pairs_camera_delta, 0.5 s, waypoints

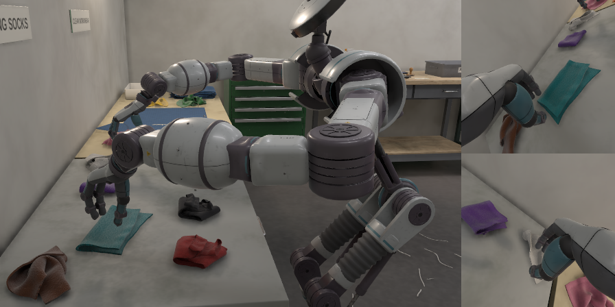R -416 -50 1754, -1 95 30, -98 6 -21, 48, tips 22 24 153, 30 92 155, 6 92 154. L -311 155 1105, -9 93 35, 84 26 -48, 45, tips 21 -25 153, 30 -91 154, 6 -91 155. Base. Camera 1394, 1 -95 -30

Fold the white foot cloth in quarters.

R: position x=-24 y=+15 z=+59 rotation rx=+0.2 ry=+0.9 rz=+0.0 grip=-1 thumb thumb_x=+0 thumb_y=+0 thumb_z=+0 index index_x=+0 index_y=+0 index_z=+0 middle middle_x=+0 middle_y=-1 middle_z=+0 | L: position x=-1 y=+1 z=-1 rotation rx=-0.1 ry=-0.1 rz=+0.4 grip=+1 thumb thumb_x=+0 thumb_y=+0 thumb_z=+0 index index_x=+0 index_y=+0 index_z=+0 middle middle_x=+0 middle_y=+2 middle_z=+0 | base forward=+0 left=+0 turn_left=+0.0
